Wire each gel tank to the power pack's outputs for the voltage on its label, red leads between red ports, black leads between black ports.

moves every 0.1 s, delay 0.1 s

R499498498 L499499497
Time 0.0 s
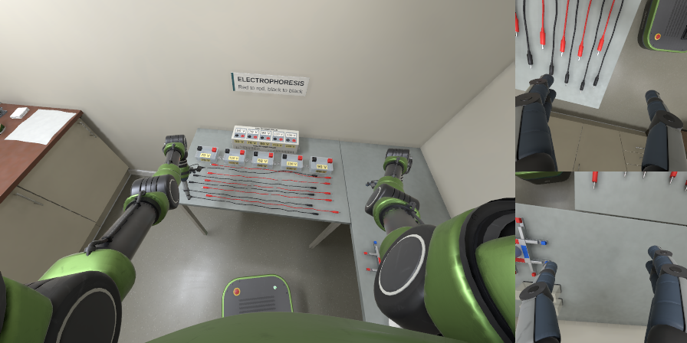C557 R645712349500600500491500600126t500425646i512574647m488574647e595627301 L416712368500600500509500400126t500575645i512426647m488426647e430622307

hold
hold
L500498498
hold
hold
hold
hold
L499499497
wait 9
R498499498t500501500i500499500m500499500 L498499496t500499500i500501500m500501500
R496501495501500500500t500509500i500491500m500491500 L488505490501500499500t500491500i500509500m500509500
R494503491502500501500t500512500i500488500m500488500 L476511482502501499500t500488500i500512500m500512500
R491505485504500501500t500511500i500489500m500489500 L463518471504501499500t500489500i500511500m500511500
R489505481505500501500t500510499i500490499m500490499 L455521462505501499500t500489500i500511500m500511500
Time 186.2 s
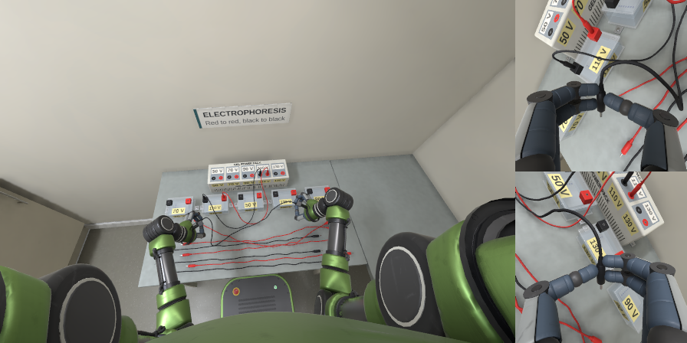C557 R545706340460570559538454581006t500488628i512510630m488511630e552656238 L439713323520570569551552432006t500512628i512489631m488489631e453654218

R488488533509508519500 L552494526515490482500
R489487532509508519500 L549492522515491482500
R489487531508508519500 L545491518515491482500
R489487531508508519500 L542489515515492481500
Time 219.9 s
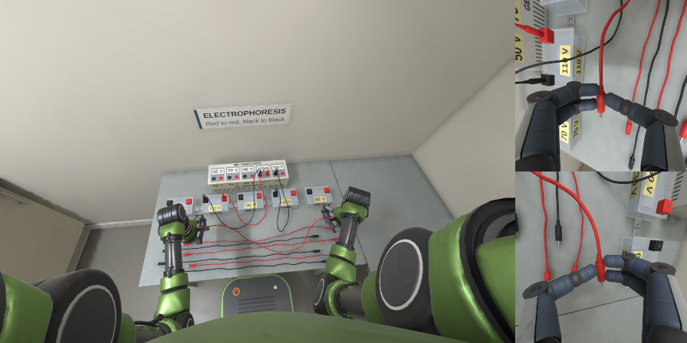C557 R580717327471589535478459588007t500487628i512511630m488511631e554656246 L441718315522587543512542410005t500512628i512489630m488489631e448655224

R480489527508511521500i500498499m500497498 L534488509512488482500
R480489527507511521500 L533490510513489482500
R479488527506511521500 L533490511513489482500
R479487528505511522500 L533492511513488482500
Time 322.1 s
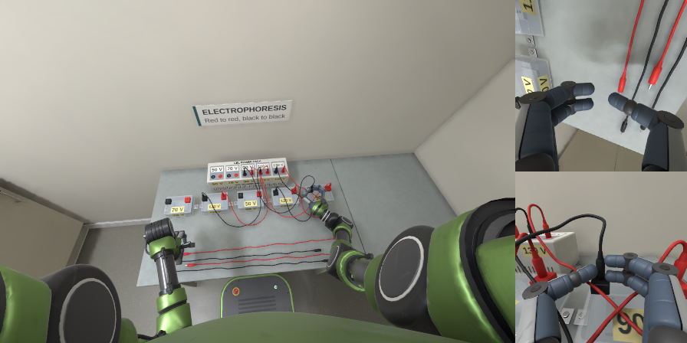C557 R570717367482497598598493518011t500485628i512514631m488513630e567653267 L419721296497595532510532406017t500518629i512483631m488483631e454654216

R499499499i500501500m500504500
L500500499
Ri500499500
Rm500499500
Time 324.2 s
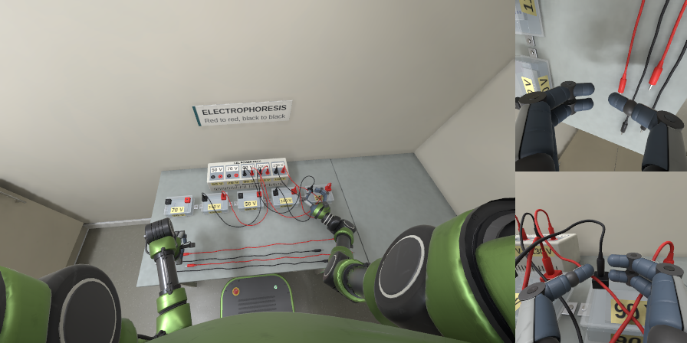C557 R571715362482497598598493518017t500482630i512517630m488516631e563655259 L419721296497595532510532406017t500518629i512483631m488483631e454654216

R503471495m500501500
R502464493
R501457490500500499500
R502459484498497495500
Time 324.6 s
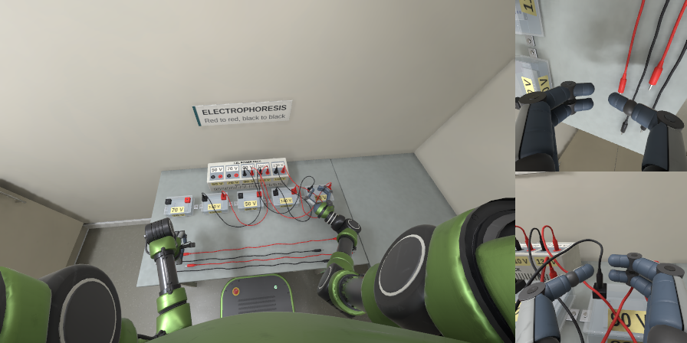C557 R572705360482497598598493518018t500482630i512517630m488517631e558656251 L419721296497595532510532406017t500518629i512483631m488483631e454654216

R503467478496495491500
R507485476493492486500
R509501476491491483500
R511511478490490482500
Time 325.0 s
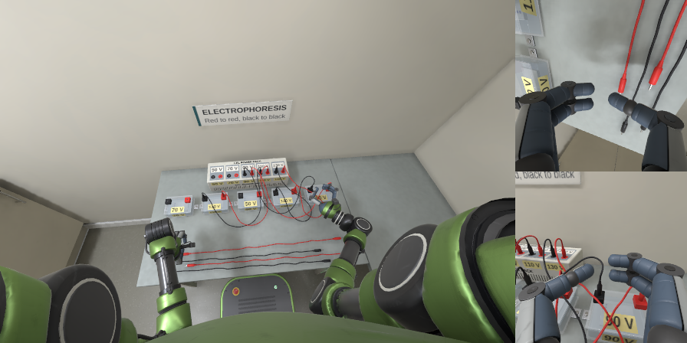C557 R573694354477503597596486523018t500482630i512517630m488517631e552656243 L419721296497595532510532406017t500518629i512483631m488483631e454654216

R510515478490490482500 L500500499
R510514479489489481500
R510514479489489481500 L500500498
R510513478489489481500
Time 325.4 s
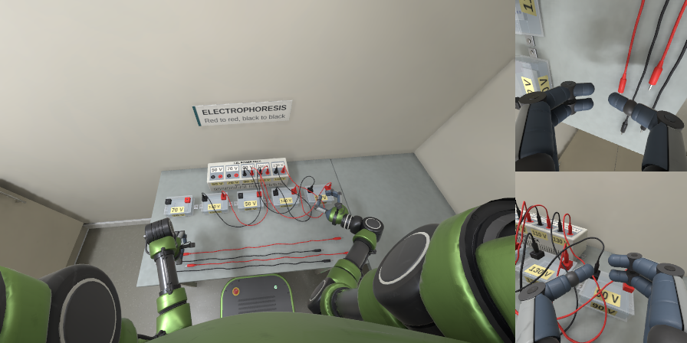C557 R576699347468520593588469537018t500482630i512517630m488517631e551656243 L419721296497595532510532406017t500518629i512483631m488483631e454654216

R510514478489490481500
R511513478489490481500
R510514478489490481500
R510513478489489482500
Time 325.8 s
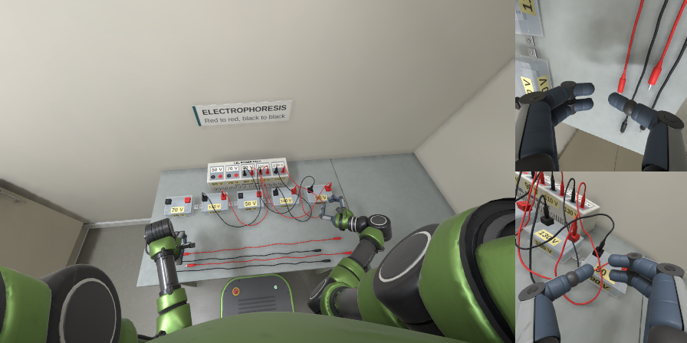C557 R580704339464539585574457551018t500482630i512517630m488517631e551656244 L419721296497595532510532406017t500518629i512483631m488483631e454653216

R510513478488489482500
R510513478488489481500 L500500498
R510513478488489481500
R510512478489489481500
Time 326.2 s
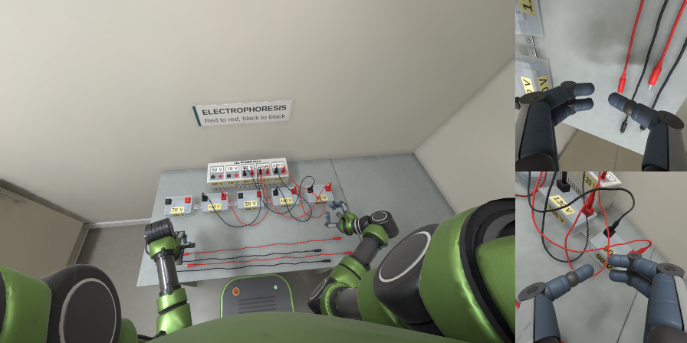C557 R583709332464558573556451566018t500482630i512517630m488517631e551656244 L419721295497595532510532406017t500518629i512483631m488483631e454653216

R510512478489489482500
R510511478489490482500
R510512478488490482500 L499499500
R510510478488489481500
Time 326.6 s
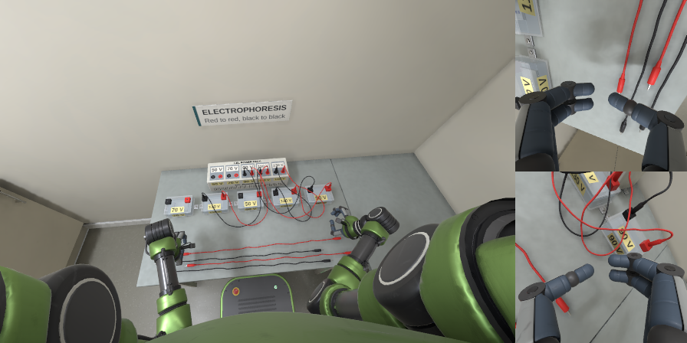C557 R587714324470574561536450579018t500482630i512517630m488517631e550656242 L419721295497595532510532406017t500518629i512483631m488483631e454653216

R510510478488489482500 L499500500499500500500
R510509478488489482500
R510508478487489483500 L500500499
R510507478486489483500 L500499498
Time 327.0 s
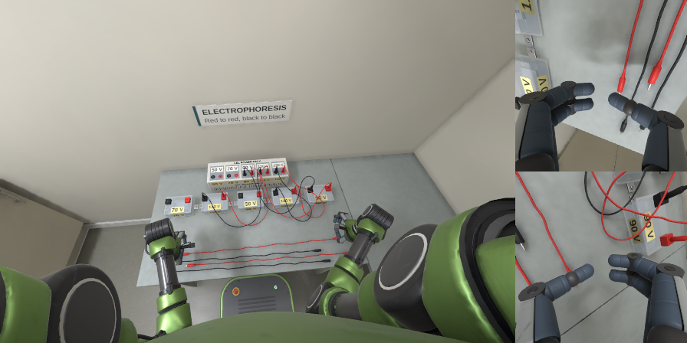C557 R591718316480587546515456589018t500482630i512517630m488517631e549656240 L419721295497595531510531406017t500518629i512483631m488483631e454654216

R510507478486489484500 L501500497
R509512482485491486500 L502507493498500500500
R507518486485493488500 L502514489495499499500
R504523492485495492500 L502521487492500499500
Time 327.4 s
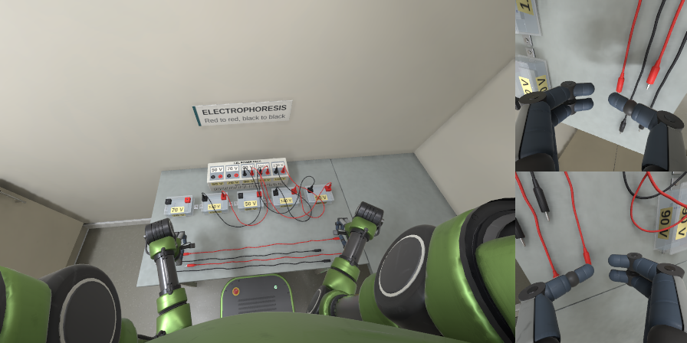C557 R594721309493595529496470595018t500482630i512517630m488517631e549656238 L419722295497595531510531405017t500518629i512483631m488483631e454653216

R502523496488498496500 L501522487491500499500
R501517499492499498500 L501517491
hold
L500502498
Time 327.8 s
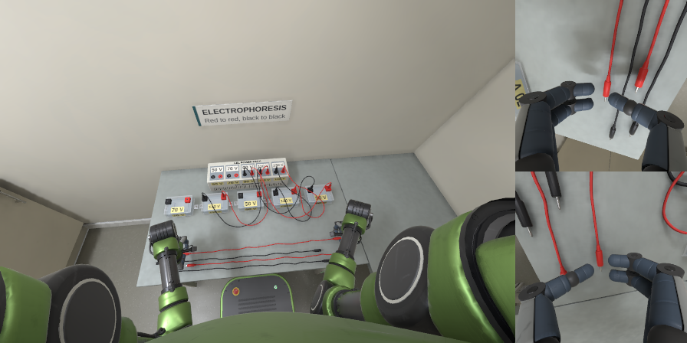C557 R596728306499599515491485598018t500482630i512517630m488517631e552656242 L420729290498598522510522403017t500518629i512483631m488483631e453654218

hold
hold
hold
hold
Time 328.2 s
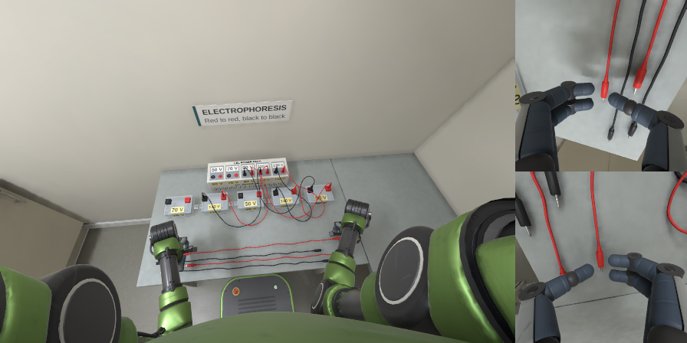C557 R596729307499599513490487599018t500482630i512517630m488517631e552656243 L420729290498598521510521403017t500518629i512483631m488483631e453654218

hold
hold
hold
R500500500
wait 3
L499508500497500500500i500501500
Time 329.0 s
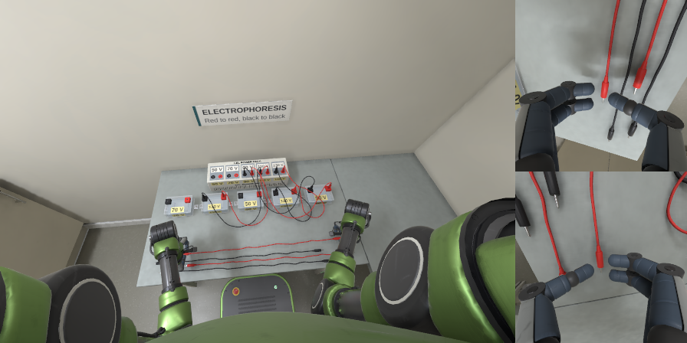C557 R596729307499599514490486599018t500482630i512517630m488517631e552656243 L420729290498598521510521403017t500518629i512483631m488483631e453654218

R499501499t500503498i500498499m500498499 L498515500494500499500t500497499i500502499m500502499
R499509500497500500500t500502500i500498500m500498500 L498519500492500499500t500499500i500501500m500501500
R498518501495500500500t500502499m500498499 L499518500493500499500t500498499i500502499m500502499
R499523502493500500500t500503499i500498499m500497499 L499516500494500500500t500501500i500500501m500500501
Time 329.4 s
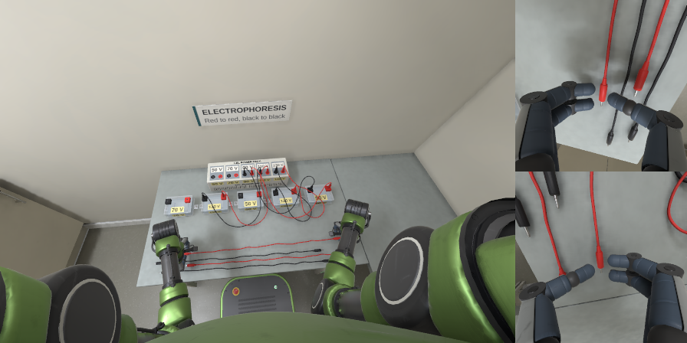C557 R595730307499599513491487599015t500484629i512516630m488516630e553656243 L420733290499599516510516402015t500516629i512484630m488484630e451655222

R500522501493500499500t500500501i500499500m500499500 L500514500494500500500t500500501i500501500m500501500
R500519500494500499500 L500513500494500499500
R500516499495499499500i500500501 L500512499495500499500
R500511499t500499500
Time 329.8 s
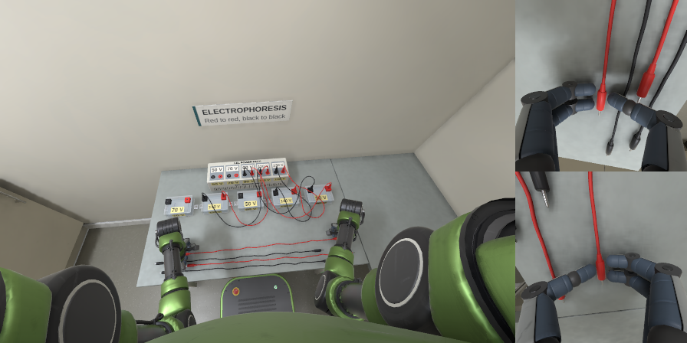C557 R595738307500600505491495599013t500485629i512515630m488515630e556656248 L420738290499600509510509401014t500516629i512485631m488485631e449656226

Rt500503501i500496500m500496500 L500508500t500497501i500504500m500504500
Ri500495500 Li500505500m500505500
Rm500496500 Lt500499503
Rt500497502i500501500m500500501 Lt500503503i500500501m500500501
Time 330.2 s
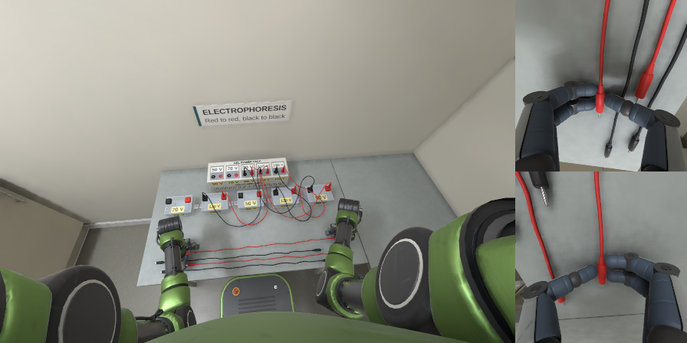C557 R596739308500600502490498599008t500488627i512513630m488513630e557656252 L420739291500600506511506401007t500512626i512487630m488487630e448656230

Rt500499501i500500499m500499500 L500506501t500501502i500501500m500501500
Rt500501500i500498499m500498499 Lt500499501i500502499m500502499
R499505500 L500505501
R499500500501500501500 L500501501502500500500t500498501i500503499m500503499
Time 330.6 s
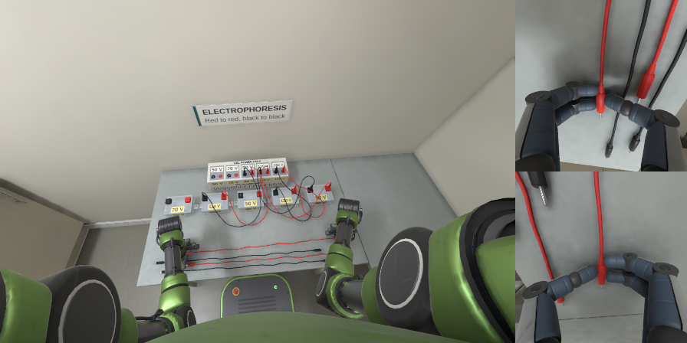C557 R595739308500600502490498599007t500488626i512512629m488512629e557656251 L420739291500600506511506401007t500512626i512488630m488488630e448656229

R499495500502500501500 L500495500503500500500
R499490500 L500491500504500501500
R500486499503501500500t500502499 L500487500505500501500
R500485499503500500500t500503499m500498499 L500485498505500501500t500496498i500503499m500503499
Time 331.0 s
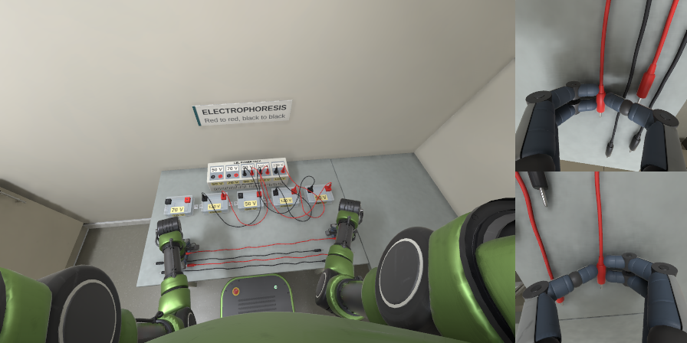C557 R595738307499600504490496599007t500487628i512512630m488512630e556656249 L419738290499600508511508401006t500512628i512489630m488488630e449656226

R500486498503500500500 L500486498504500500500
L500491498
Rm500497499
Ri500498499
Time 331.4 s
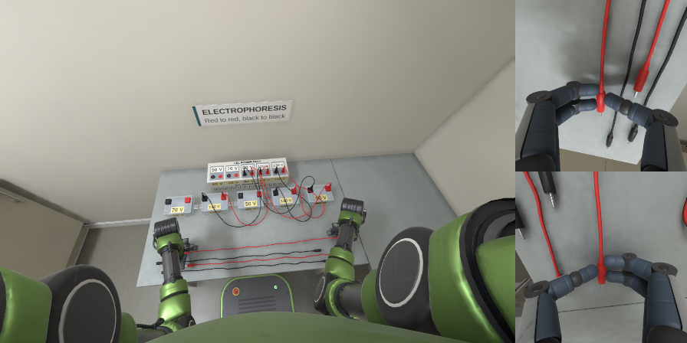C557 R595734307499600507490493599007t500488628i512512630m488512630e555656247 L420734290499599513510513401006t500512628i512489630m488488630e451655223

R500499500
hold
Rt500503498
R500495498502500501500 L500494499503500500500
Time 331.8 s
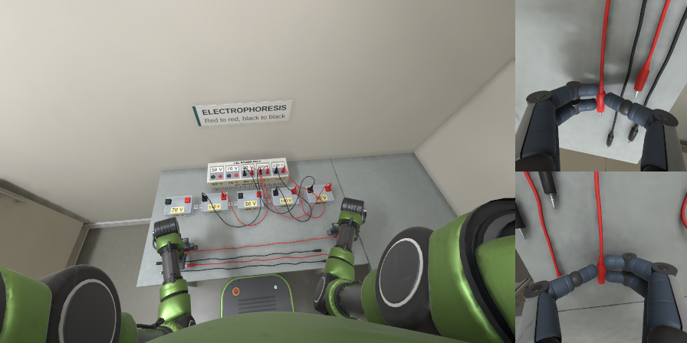C557 R595733307499600507490493599006t500488628i512512630m488512630e555656246 L420733290499599513510513401006t500512628i512489630m488488630e451655223

R499487498506501501500 L500485499506499500500
R492481498510502503500 L503478503511498498500
R481481498514504506500 L508476509514495495500
R470484500517506510500 L513475516517493491500
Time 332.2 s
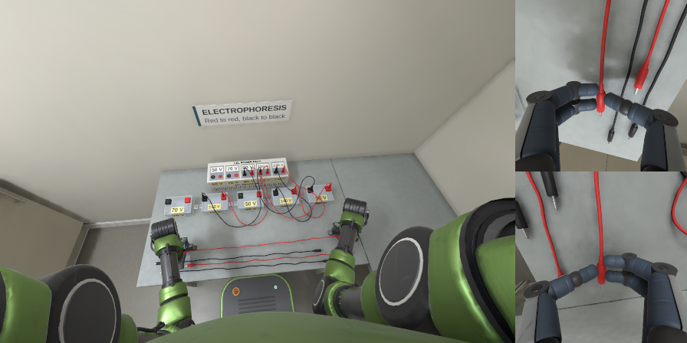C557 R595730307498599512491488599006t500488627i512512630m488512630e553656243 L420730290499598518511518402006t500512628i512489630m488488630e452654220

R463484503518508512500 L516475522517491488500
R458482508517510514500 L518474528517491485500
R455480513514510516500 L520473533515490483500
R453479518512510518500 L521473536514490482500t500495497
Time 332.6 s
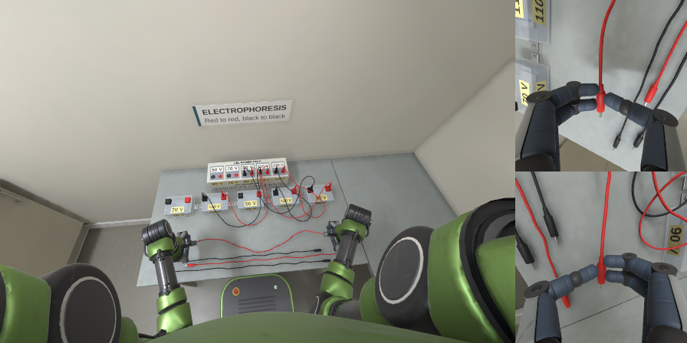C557 R583724309488594532502468595006t500488627i512512630m488512630e547655234 L425721298508592537523535409006t500512628i512489630m488488630e455654217

R452479521511510519500 L522474539513490482500
R452479523511510520500 L523475540514490482500
R453479525511510520500 L523476541514490483500
R453480525510510519500 L523477540515490483500
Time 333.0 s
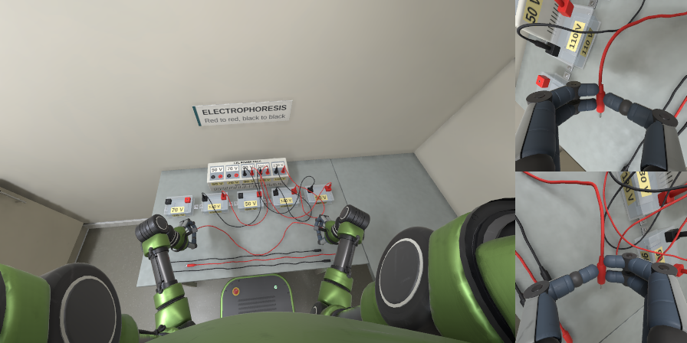C557 R567717316475585546521458588006t500488627i512512630m488512630e546654229 L433712311520582553542542419006t500511628i512489631m488488631e454654220

R453481527510510519500 L523477541515490483500
R452482527510510520500 L524477541515490483500
R452483529511510520500 L524477542515490482500
R453485528510510520500 L525478542514490482500
